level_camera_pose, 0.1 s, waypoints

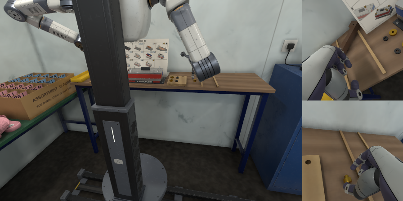R 304 369 1089, -9 94 32, 75 -15 65, 19, tips 15 23 124, 15 71 125, 7 43 74, -10 40 66, -21 39 60. L -411 284 1144, 0 100 0, -21 0 -98, 18, tips 17 -24 106, 17 -70 107, 6 -44 74, -10 -40 66, -21 -39 60. Base. Camera 1234, -2 45 89, 100 5 0
R576592522491594532575485565019t500500500i500500500m500500500r500500500l500500500 L397571536500600500479500402018t500500500i500500500m500500500r500500500l500500500 B500500500

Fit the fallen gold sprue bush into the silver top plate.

R575592522492591540584485551019t500501500m500500499r500501498 L397571536500600500480500402018m500500499r499500500
